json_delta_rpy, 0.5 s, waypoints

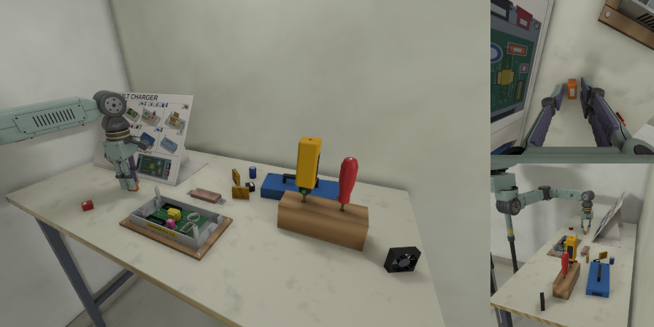R 650 282 835, 0 1 -100, -92 -39 0, 30. Base. Camera 274 -333 1182, 80 42 -43, 46 -89 -3

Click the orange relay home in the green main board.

{"arm": {"position": {"x": 0.1, "y": 0.1, "z": 2.2}, "grip": 0.00}, "base": {"forward": -0.2, "left": 0.1, "turn_left": 0.0}}
